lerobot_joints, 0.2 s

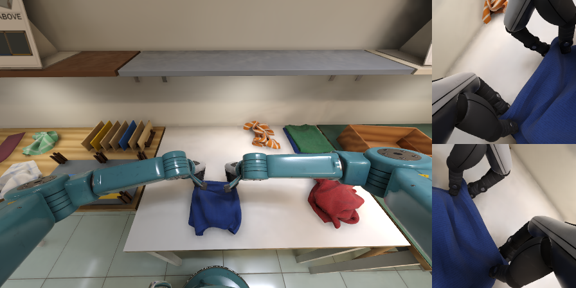R joints 76 32 -97 111 38 -68 70, 451 -72 806, -13 -5 -99, 93 34 -14, 3, tips 16 33 125, 22 52 126, 8 52 126. L joints 63 30 -80 109 34 -74 58, 460 64 807, -13 4 -99, -93 34 14, 2, tips 15 -35 125, 22 -52 126, 3 -52 126. Torso joints 283. Base. Head -1 46. Camera 159 -1 1339, 70 -1 -72, -2 -100 0
{"right_j1.pos": 76.4, "right_j2.pos": 32.3, "right_j3.pos": -97.3, "right_j4.pos": 110.9, "right_j5.pos": 37.9, "right_j6.pos": -67.6, "right_j7.pos": 70.1, "right_grip.pos": 4, "right_thumb_x.pos": 16.0, "right_thumb_y.pos": 33.4, "right_thumb_z.pos": 124.6, "right_index_x.pos": 22.1, "right_index_y.pos": 51.6, "right_index_z.pos": 126.0, "right_middle_x.pos": 7.9, "right_middle_y.pos": 52.2, "right_middle_z.pos": 126.1, "left_j1.pos": 62.9, "left_j2.pos": 30.4, "left_j3.pos": -80.4, "left_j4.pos": 108.5, "left_j5.pos": 33.9, "left_j6.pos": -74.4, "left_j7.pos": 58.5, "left_grip.pos": 2, "left_thumb_x.pos": 15.4, "left_thumb_y.pos": -34.8, "left_thumb_z.pos": 125.2, "left_index_x.pos": 21.8, "left_index_y.pos": -51.8, "left_index_z.pos": 126.1, "left_middle_x.pos": 3.5, "left_middle_y.pos": -52.1, "left_middle_z.pos": 125.7, "t1.pos": 282.6, "forward.pos": 0.0, "left.pos": 0.0, "turn_left.pos": 0.0, "pan.pos": -1.0, "tilt.pos": 45.9}

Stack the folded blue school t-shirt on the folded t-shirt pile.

{"right_j1.pos": 77.7, "right_j2.pos": 33.6, "right_j3.pos": -96.2, "right_j4.pos": 114.7, "right_j5.pos": 37.6, "right_j6.pos": -69.8, "right_j7.pos": 71.1, "right_grip.pos": 0, "right_thumb_x.pos": 18.9, "right_thumb_y.pos": 67.2, "right_thumb_z.pos": 109.6, "right_index_x.pos": 18.3, "right_index_y.pos": 29.1, "right_index_z.pos": 115.0, "right_middle_x.pos": 4.9, "right_middle_y.pos": 40.7, "right_middle_z.pos": 119.9, "left_j1.pos": 63.7, "left_j2.pos": 31.6, "left_j3.pos": -79.2, "left_j4.pos": 112.7, "left_j5.pos": 33.8, "left_j6.pos": -76.8, "left_j7.pos": 59.6, "left_grip.pos": 0, "left_thumb_x.pos": 18.9, "left_thumb_y.pos": -70.1, "left_thumb_z.pos": 108.8, "left_index_x.pos": 18.1, "left_index_y.pos": -28.7, "left_index_z.pos": 114.5, "left_middle_x.pos": 4.8, "left_middle_y.pos": -40.4, "left_middle_z.pos": 119.6, "t1.pos": 282.6, "forward.pos": 0.0, "left.pos": 0.0, "turn_left.pos": 0.0, "pan.pos": -1.0, "tilt.pos": 45.9}
